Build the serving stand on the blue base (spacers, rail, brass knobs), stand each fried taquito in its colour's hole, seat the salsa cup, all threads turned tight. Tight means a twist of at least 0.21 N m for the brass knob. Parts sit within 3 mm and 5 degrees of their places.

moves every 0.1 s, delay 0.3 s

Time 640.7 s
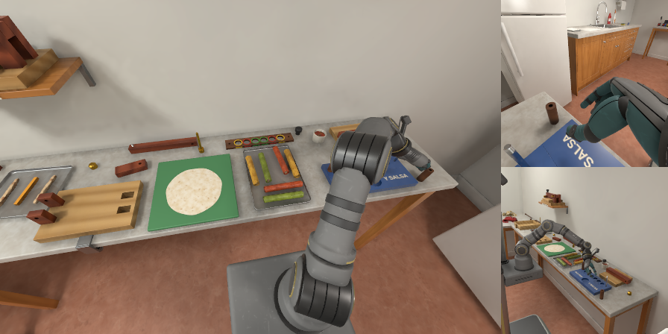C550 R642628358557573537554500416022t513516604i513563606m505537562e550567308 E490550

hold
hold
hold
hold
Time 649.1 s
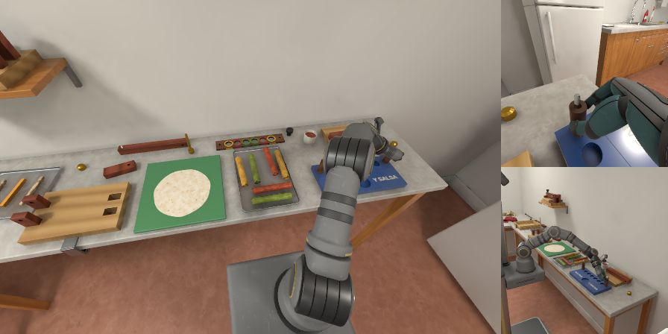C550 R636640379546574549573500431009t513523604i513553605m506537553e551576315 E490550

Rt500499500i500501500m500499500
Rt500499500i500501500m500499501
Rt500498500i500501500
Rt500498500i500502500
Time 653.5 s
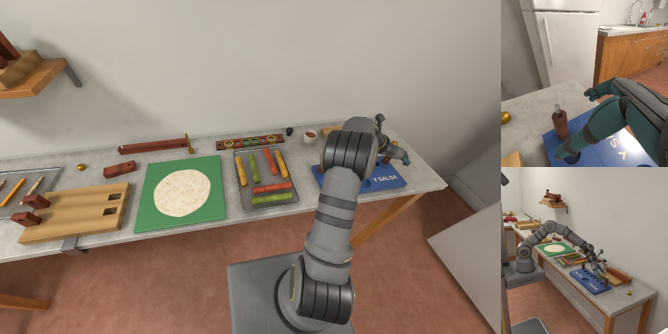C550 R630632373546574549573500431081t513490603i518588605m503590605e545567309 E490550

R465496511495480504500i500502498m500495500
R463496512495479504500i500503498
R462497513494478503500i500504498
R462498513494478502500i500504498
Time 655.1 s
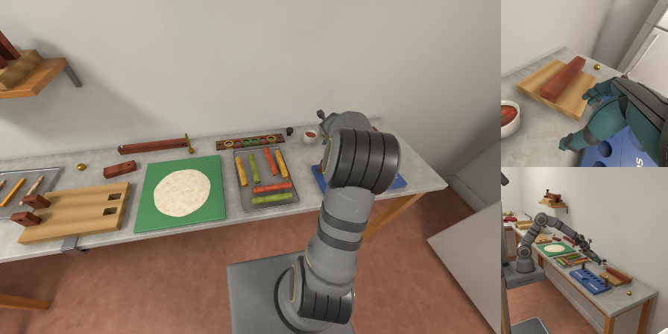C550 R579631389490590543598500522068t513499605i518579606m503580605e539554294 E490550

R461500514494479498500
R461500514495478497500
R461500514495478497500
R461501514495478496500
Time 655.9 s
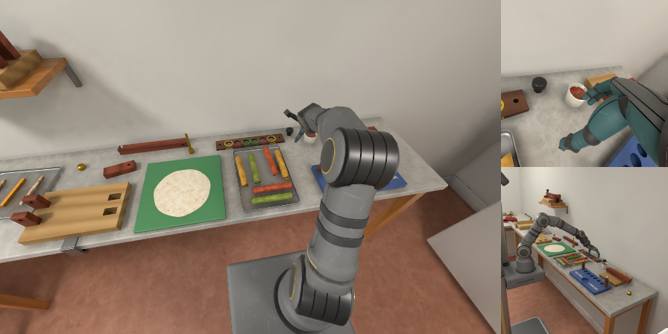C550 R550631398480596521572500569068t513499605i518579606m503580605e540555296 E490550

R461500514497478495500
R461501514498478494500
R460500513498478494500
R459500513498478494500
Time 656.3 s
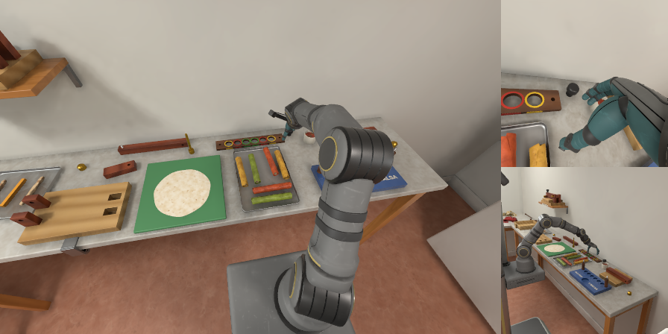C550 R536631402482598510551500586068t513499605i518579606m503580605e541557300 E490550

R460500513498479494500
R460502513499479494500
R460505513500479494500
R461510513500478495500
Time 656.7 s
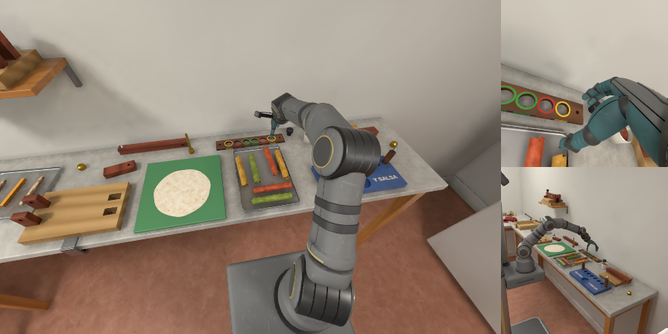C550 R522631407488599503526500597068t513499605i518579606m503580605e540562305 E490550

R464515512500480495500
R468518510500482495500
R475516507501487496500
R484512505501492498500
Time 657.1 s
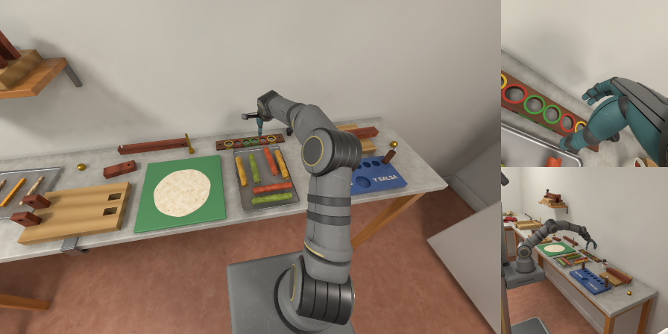C550 R507634411495600500499500600068t513499605i518579606m503580605e538568312 E490550

R493506503500496499500
R497503501500498500500
R500500500
hold
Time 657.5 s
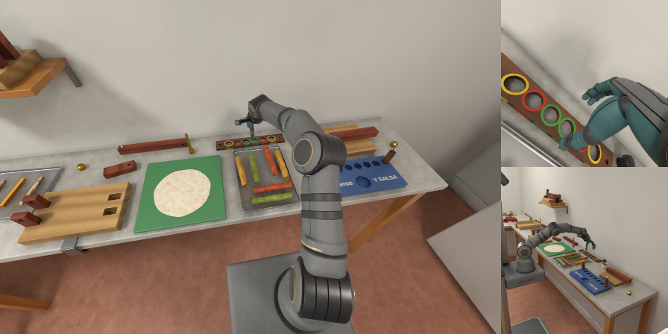C550 R499639414500600500484500599068t513499605i518579606m503580605e535575317 E490550

R501499500
R500500500
R500505501
R501512502
R501521503
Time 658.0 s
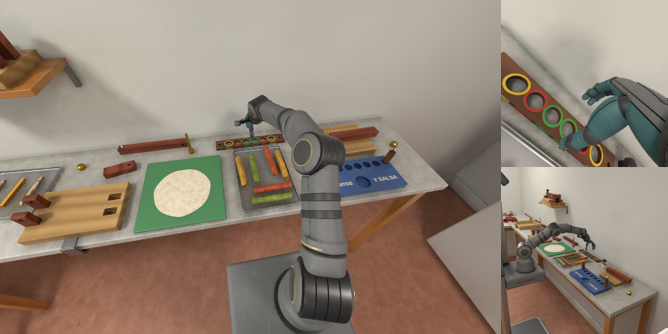C550 R499640414500600500482500598068t513499605i518579606m503580605e535576317 E490550

R501526503
R501527502
R501524500
R501517500
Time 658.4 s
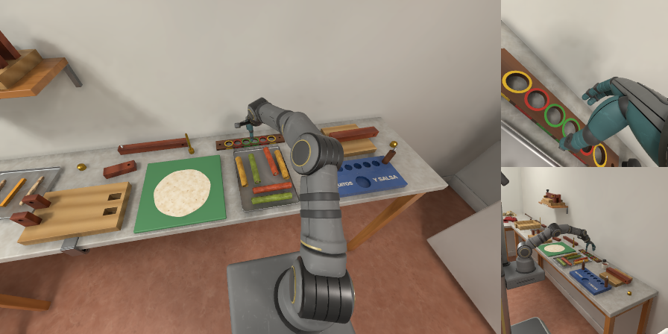C550 R499643414500600500482500598068t513499605i518579606m503580605e535577319 E490550

R500511500
hold
hold
hold
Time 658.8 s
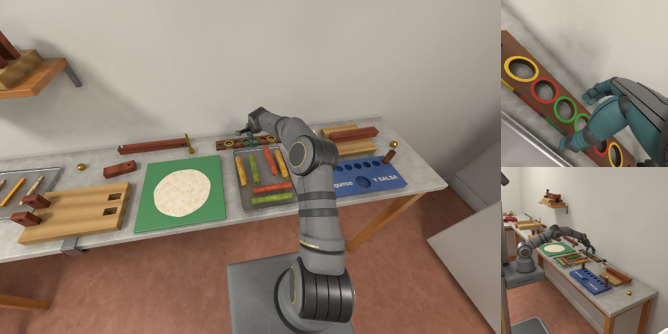C550 R499652415500600500482500598068t513499605i518579606m503580605e534580320 E490550

Rt500505500i500496500m500495500
hold
Rt500505500i500496500m500495500
Rt500505500i500496500m500495500
Rt500505500i500496500m500495500
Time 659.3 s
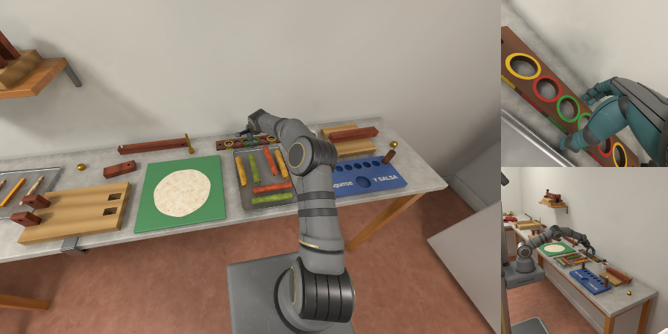C550 R499654415500600500482500598066t513500605i518579606m503578605e534581321 E490550

Ri500496500m500495500
Rt500501500i500496500m500495500
Rt500499500i500496500m500500499
Ri500496500m500501500
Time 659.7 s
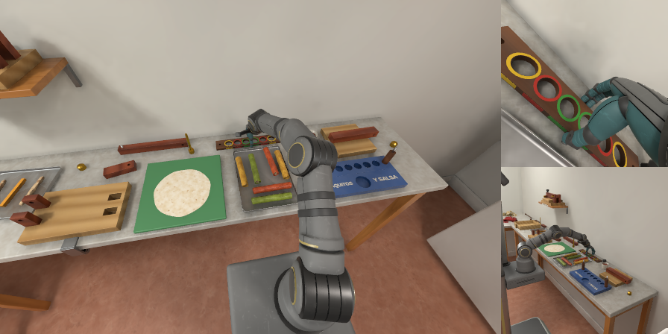C550 R499654415500600500483500598054t513506605i517573606m503572605e534581321 E490550

Rt500505500i500498500m500498500
Rt501516499i500492499m500494499
Rt501527496i500486498m500491498
Rt502529495i500483497m500490498
Rt502529494i500482497m500489498
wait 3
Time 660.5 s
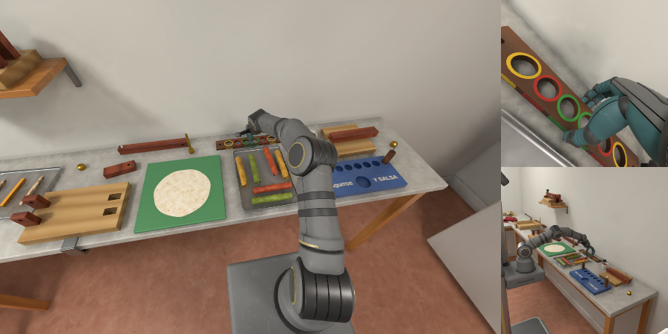C550 R499654415500600500483500598048t513508604i518569605m503569605e534581321 E490550

hold
R501493500
R501485499
R504471498e507490495
R508461496e511485491
R520455492
R532455487
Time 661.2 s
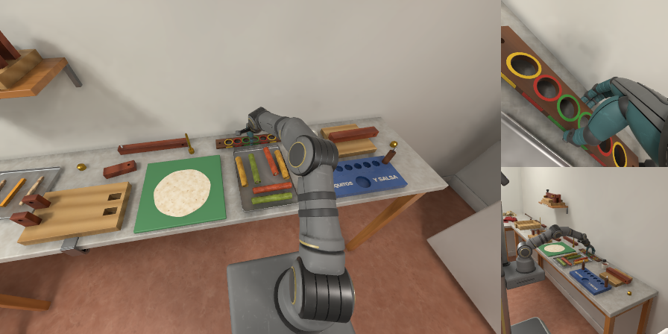C550 R499651415500600500483500598048t513508604i518569605m503569605e534580320 E490550

R545462482
R553471479
R558480477
R560486476
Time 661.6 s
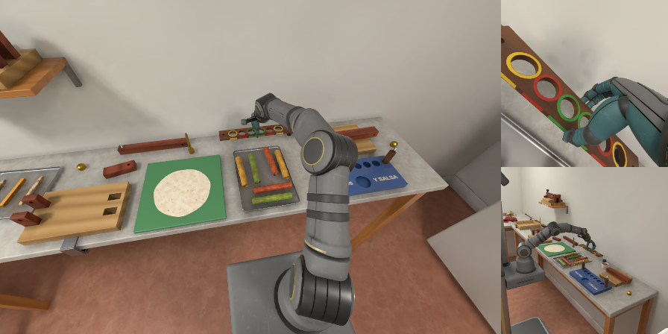C550 R507635412500600501483499598048t513508604i518569605m503569605e540573315 E490550

R561489475
R561491475499500500500
R561491475
R561491476e529495473
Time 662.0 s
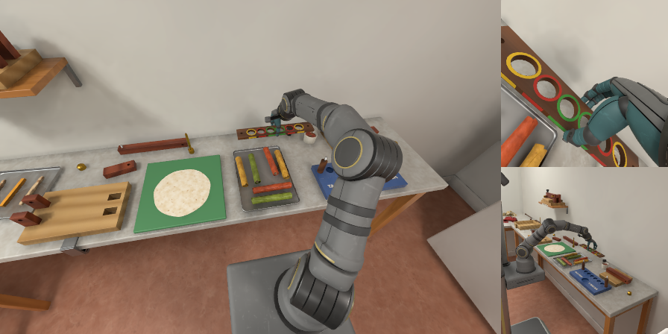C550 R527628404500600501483499598048t513508604i518569605m503569605e550564305 E490550

R561491476e528498473
R561490476
R560491475
R560490475
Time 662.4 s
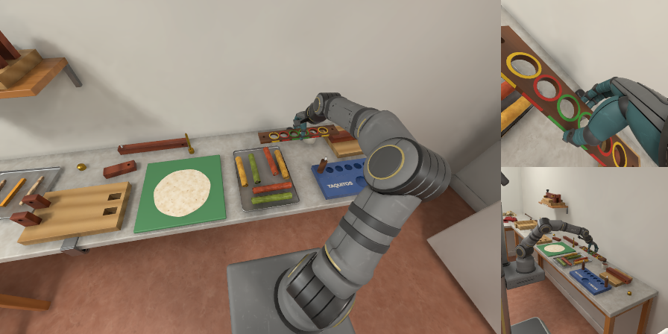C550 R549625395500600500483500598048t513508604i518569605m503569605e560560294 E490550

R560491476
R560491476
R560493476
R559496476
